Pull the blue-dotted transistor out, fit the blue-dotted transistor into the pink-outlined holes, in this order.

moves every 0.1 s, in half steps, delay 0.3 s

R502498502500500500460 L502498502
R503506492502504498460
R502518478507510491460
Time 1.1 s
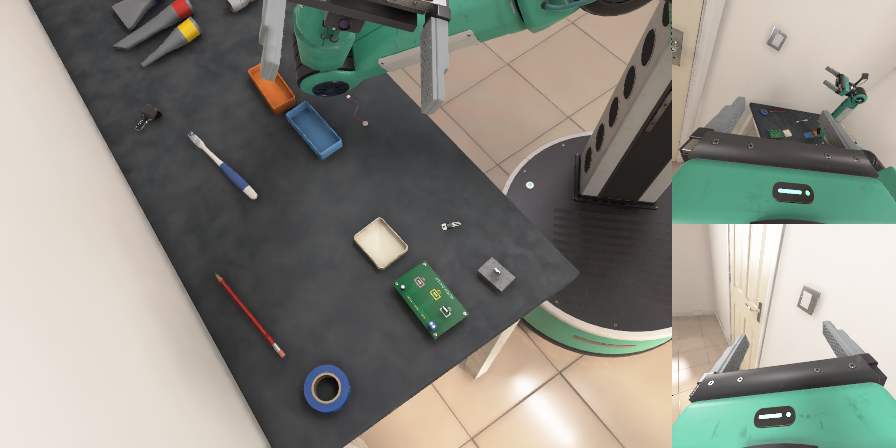C563 R493573311492507401409458504110e478654396 L604584261400508500497462592110e709659270

R503534464513516485460
R507550453517522481460 L504498502
R510562451518524479477
R513566455520526476500
R515570465520526476500
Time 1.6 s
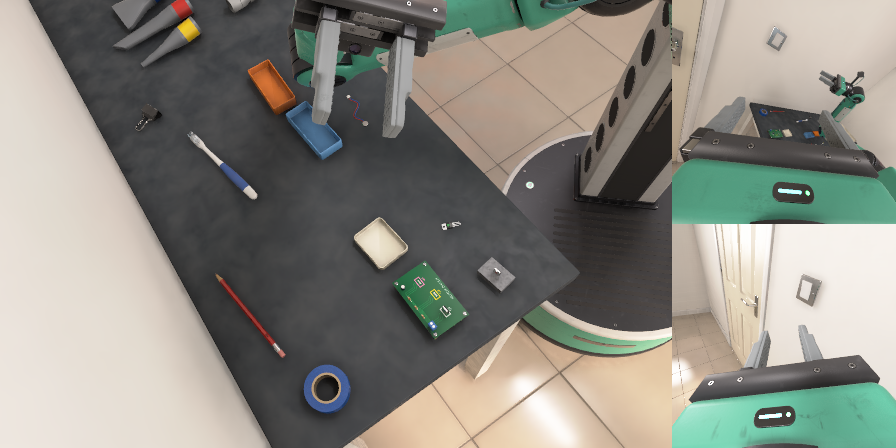C563 R493578305484514402407465509031e477651398 L604584261400508500497462592110e709658270

R520574472520526478500
R523576480518524479500
R525578486518524479500
R525578492520526476500
R528578500520526476500
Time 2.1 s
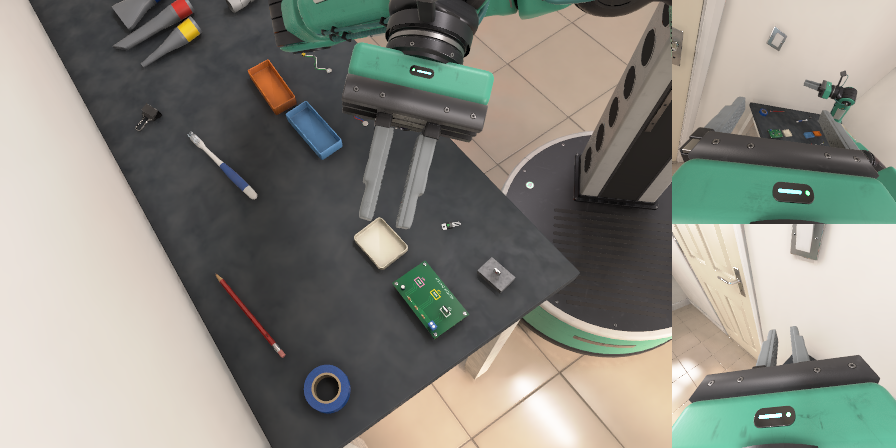C563 R497597294468536412406480527019e473636402 L604584261400508500497462592110e709658270

R529580506520526476500
R529582508520524476500e508366499
R529580510520524476500e513374481
R529580514520526476500e514392467
R527580516520526476500
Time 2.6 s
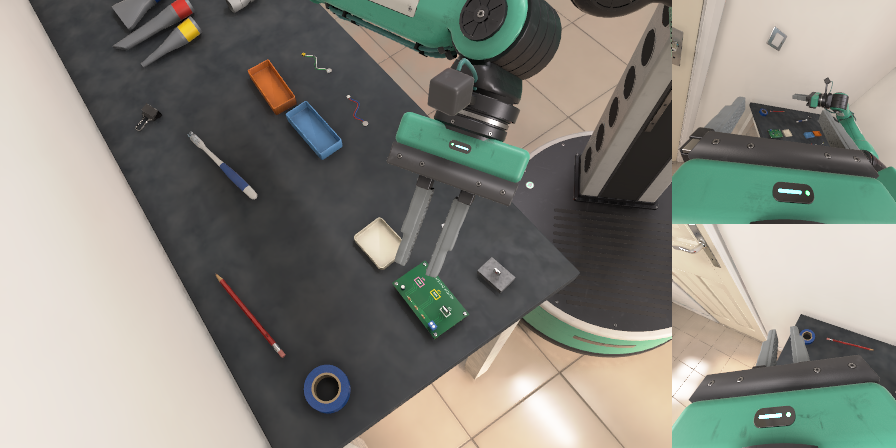C563 R503618293459558429411493546019e472610405 L604584261400508500497462592110e709658270

R525580518520524476500
R525578518520524476500
R525580518520526476500
R523578518520526478500
R521580516518524479500
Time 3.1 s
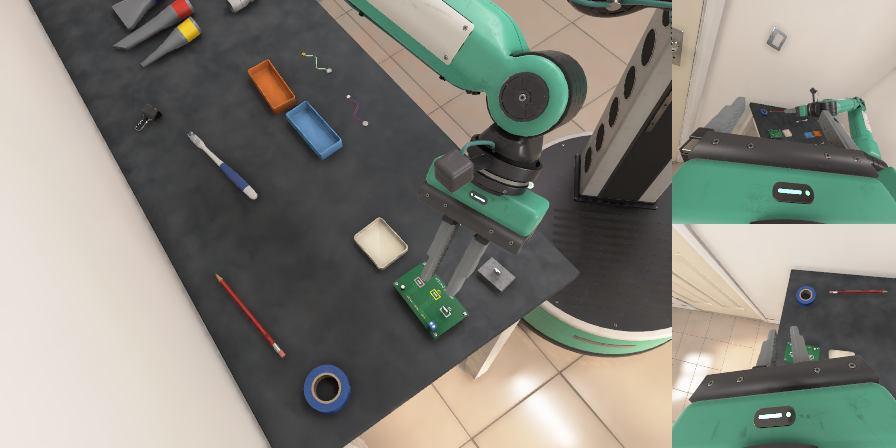C563 R510640296459577451423500564019e475584397 L604584261400508500497462592110e709658270

R517578517518524477500
R513574515518522479500
R509562511515518483500
R509548507509512489500
R506532506504506494500
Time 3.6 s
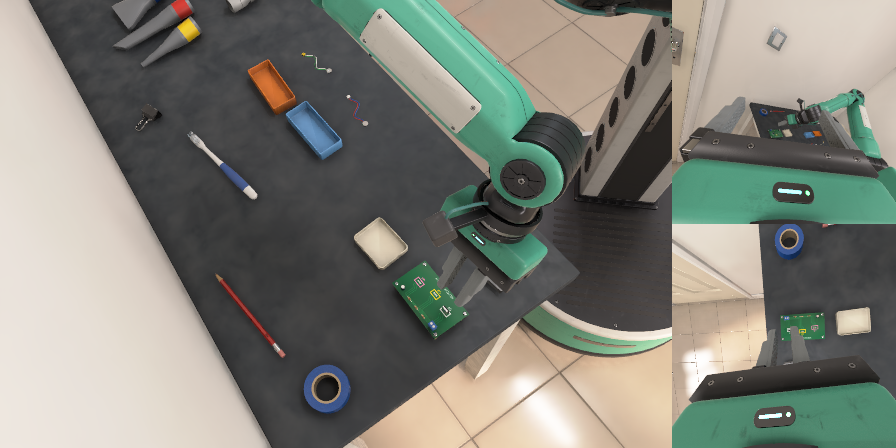C563 R515661300468591474440501580019e477577382 L604584261400508500497462592110e709658270

R504520504502502498500
R502508502
hold
hold
hold
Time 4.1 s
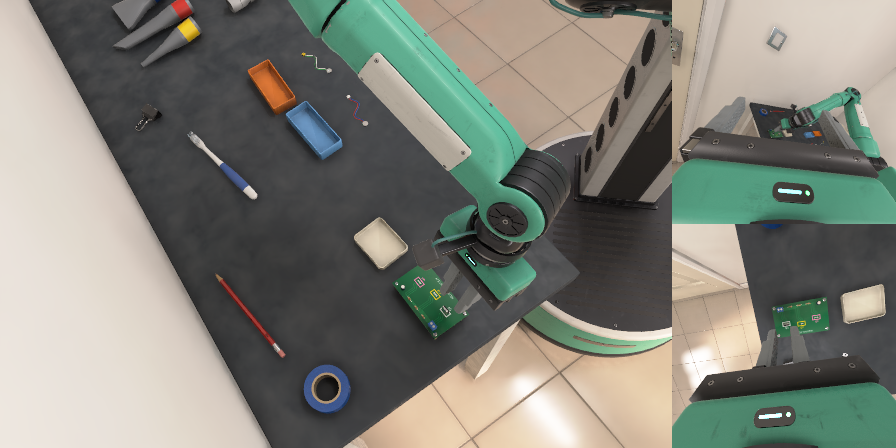C563 R516672302473595483446500584019e477578375 L604584261400508500497462592110e709658270

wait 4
R502496502
hold
hold
R502500502
R496512502
R490526501
R490536499
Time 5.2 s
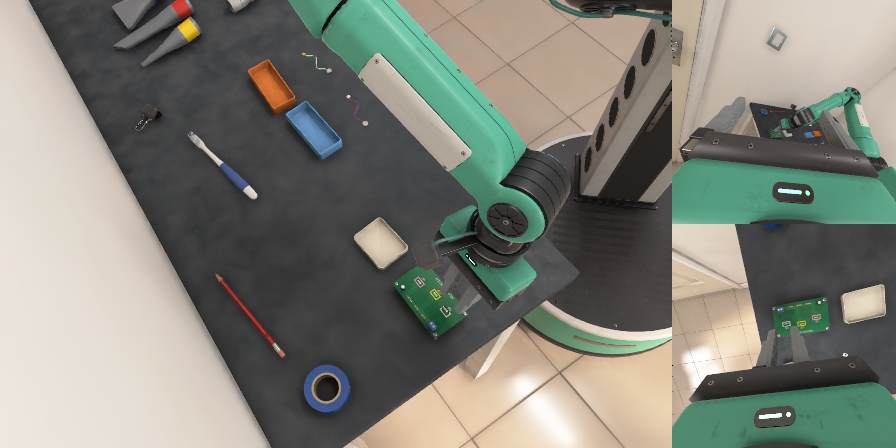C563 R516672301473595483446500584019e477578375 L604584261400508500497462592110e709658270

R492536499
R496530498
R498522500
R500510500
R500502500500500498500
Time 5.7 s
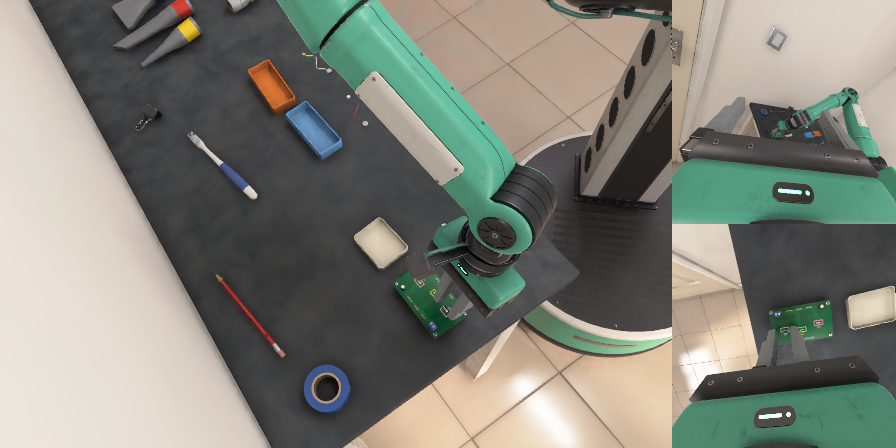C563 R514679301473595483446500584019e477581373 L604584261400508500497462592110e709658270

hold
R502496502500500500481
hold
hold
hold
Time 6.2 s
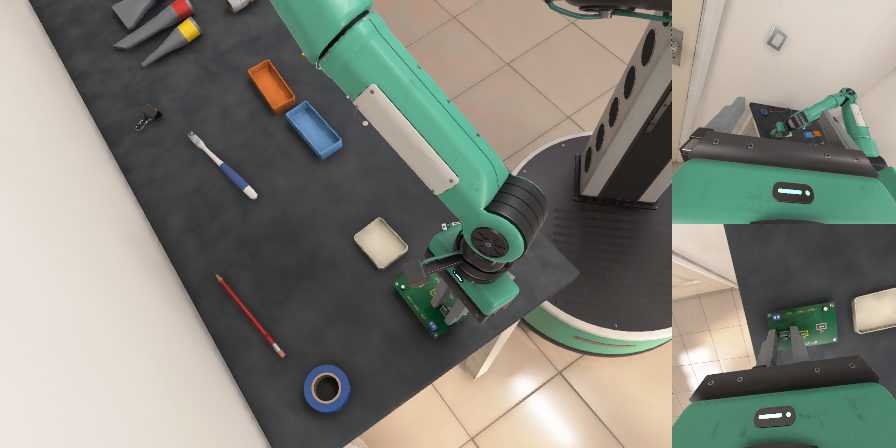C563 R513682301473595483446500584017e477582372 L604584261400508500497462592110e709658270

hold
R502498502
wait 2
R502494502
R502490502
R502486502
R502482502
R502480502
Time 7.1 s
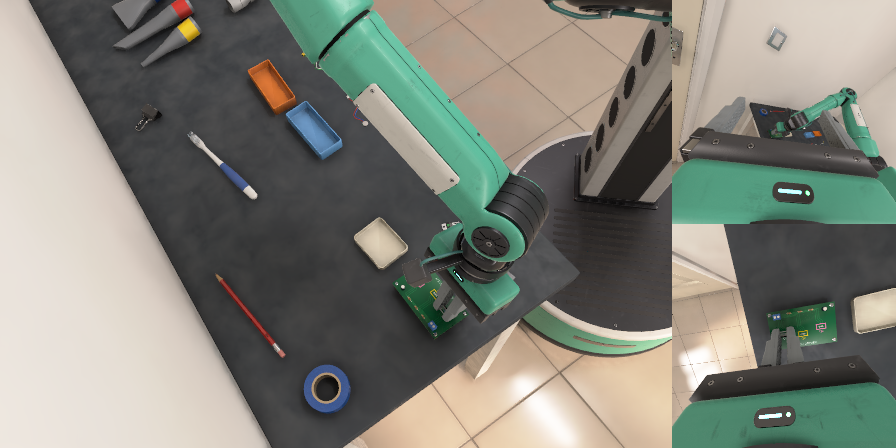C563 R513682301473595483446500584009e477582372 L604584261400508500497462592110e709658270

R502478504
R495480512
R486482523
R475488536
R471496544
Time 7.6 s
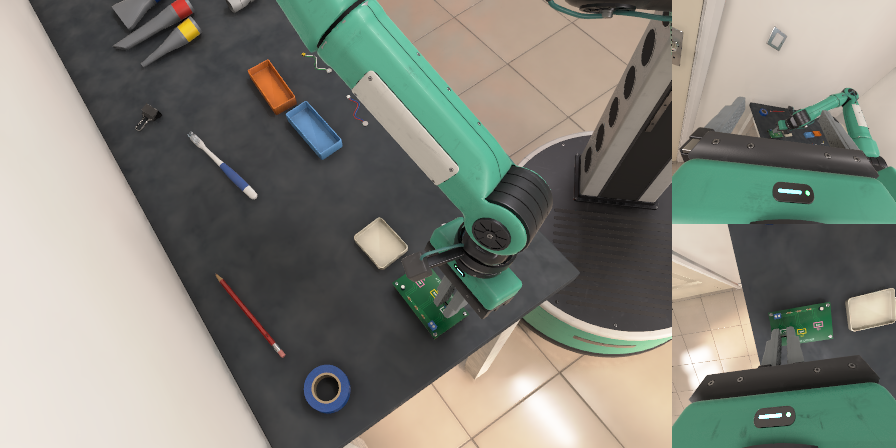C563 R513677301473595483446500584009e477581374 L604584261400508500497462592110e709658270

R473506542
R478512534e488564555
R488512521
R495510512
R500504506
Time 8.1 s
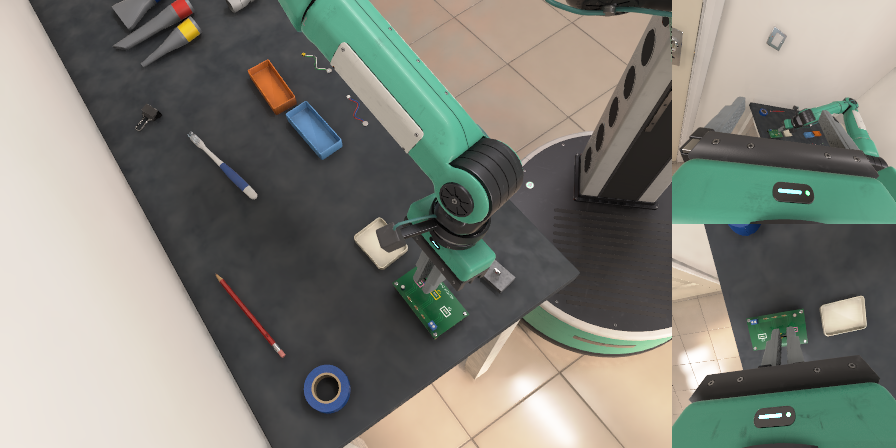C563 R506677311474595483446500584009e472596394 L604584261400508500497462592110e709658270

hold
hold
hold
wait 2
R500500502
R500504502
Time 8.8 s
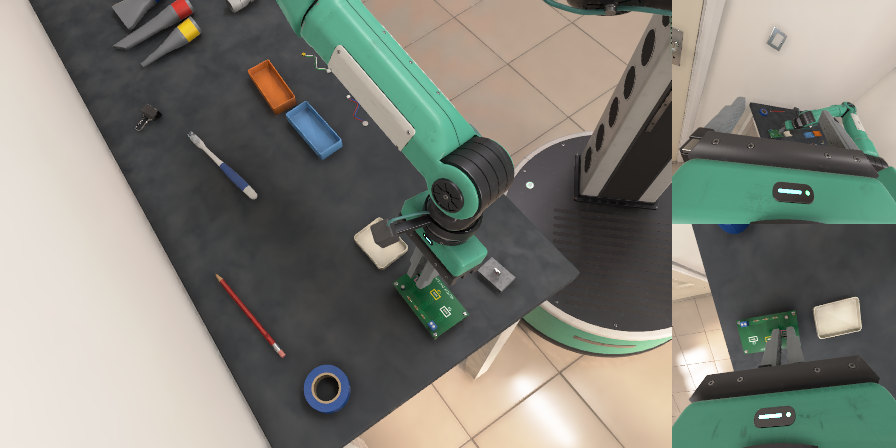C563 R505679312473595483446500584009e472599396 L604584261400508500497462592110e709658270

R500504504
R500500504
R502498504
hold
R504498502
R502498500
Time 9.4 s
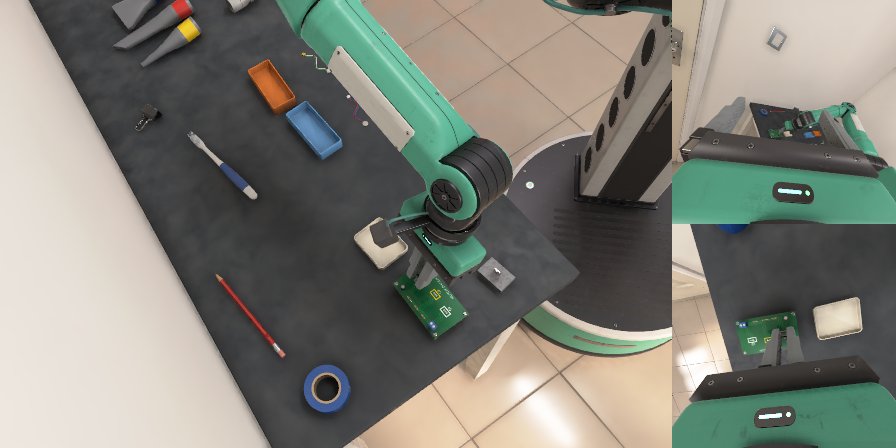C563 R505680312473595483446500584009e471599396 L604584261400508500497462592110e709658270

hold
hold
hold
R502500502
R502502502
R502506502
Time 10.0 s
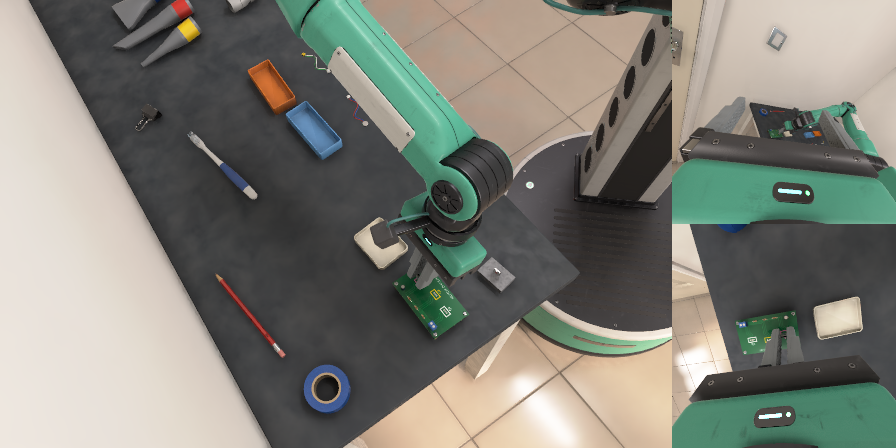C563 R505680312473595483446500584009e472599396 L604584261400508500497462592110e709658270

R502508502
R502508502
R502508502
hold
R502502502
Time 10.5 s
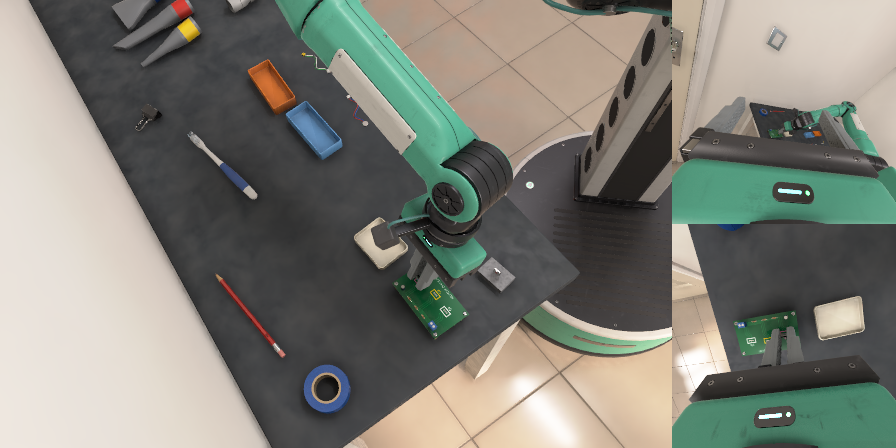C563 R505681312473595483446500584009e472598395 L604584261400508500497462592110e709658270

hold
hold
R502498502
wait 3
R502498502500500500510
hold
hold
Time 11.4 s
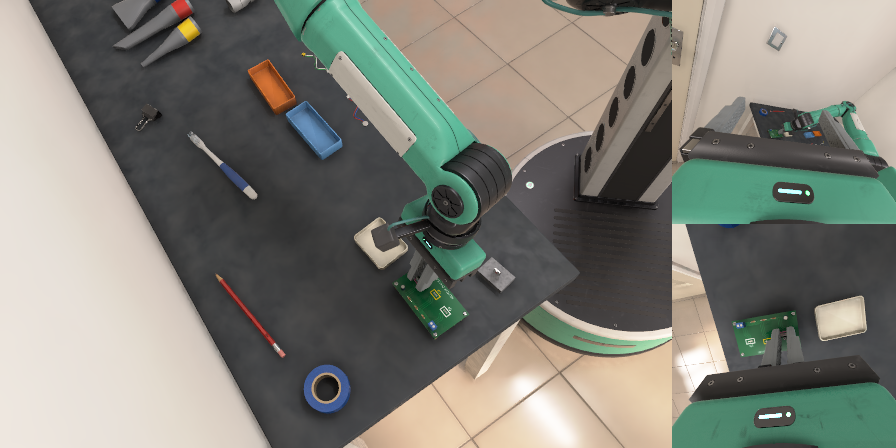C563 R505682312473595483446500584009e472598394 L604584261400508500497462592110e709658270

hold
R500492502
R502480502
R504462504498500500531
R506438506
R511422509
